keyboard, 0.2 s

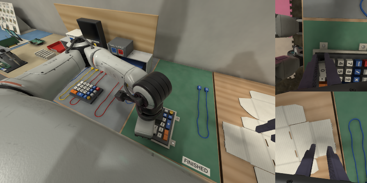R 443 331 79, 0 100 0, -71 0 70, 30. L 30 405 118, 0 100 0, 25 0 97, 17. Base. Head 25 52. Camera 458, 0 79 62, 100 0 0

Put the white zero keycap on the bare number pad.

L> f8 q1 x17
